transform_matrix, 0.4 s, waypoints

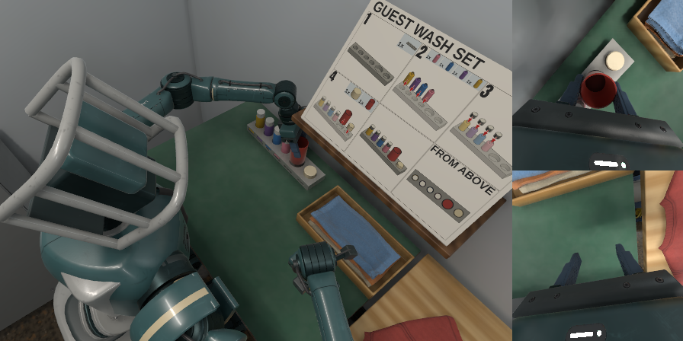R 328 -275 122, 17 0 -99, 0 -100 0, 64. L 607 69 97, 18 -30 -94, -87 -50 0, 52. Base. Camera 41 -383 939, 38 45 -81, 79 -61 4
right matrix: 0.986 0.001 0.168 0.328 0.000 -1.000 0.004 -0.275 0.168 -0.004 -0.986 0.122; gripper: 0.064
left matrix: 0.465 -0.868 0.176 0.607 -0.814 -0.497 -0.301 0.069 0.349 -0.003 -0.937 0.097; gripper: 0.052
base: 0.000 0.000 0.000

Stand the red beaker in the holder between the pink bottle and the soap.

right matrix: 0.986 0.001 0.168 0.328 0.001 -1.000 0.004 -0.274 0.168 -0.004 -0.986 0.122
left matrix: 0.465 -0.868 0.176 0.607 -0.814 -0.497 -0.301 0.067 0.349 -0.003 -0.937 0.092; gripper: 0.048
